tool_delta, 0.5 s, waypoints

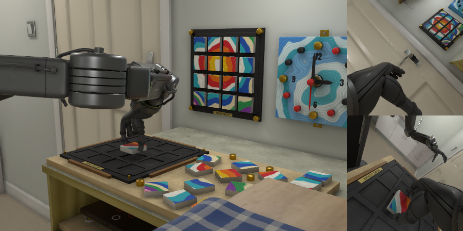R -111 282 949, 0 100 0, -73 0 68, 31, tips 13 9 105, 12 66 105, 5 38 53, -9 35 47, -18 35 43. L -385 214 1407, 59 71 38, -60 71 -38, 81, tips 13 10 103, 18 -89 104, 3 -90 105, -11 -90 102, -24 -88 86. Base. Camera 344, 0 21 98, 100 1 0

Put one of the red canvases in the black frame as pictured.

R500498500500500500485t500513499i501488498m500500500r500500500l500500500 L500500500 B500500500
